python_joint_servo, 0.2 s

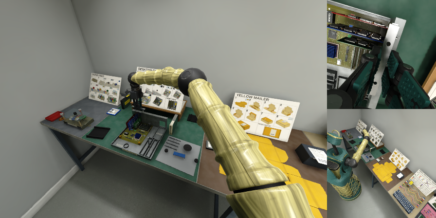R joints 106 2 51 50 -51 -74 -21, 965 46 186, -2 0 -100, 84 -54 -2, 13. Torso joints 721. Base. Head -10 35. Camera 137 -15 726, 81 -14 -57, -17 -98 0
arm.servo_j([1.852, 0.035, 0.891, 0.875, -0.889, -1.297, -0.365])
arm.gripper.move(0.013)
torso.move(0.721)
base.move(0.000, 0.000, 0.000)
head.move(-0.174, 0.612)

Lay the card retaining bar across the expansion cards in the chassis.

arm.servo_j([1.842, 0.027, 0.887, 0.867, -0.895, -1.285, -0.391])
arm.gripper.move(0.003)
head.move(-0.172, 0.611)
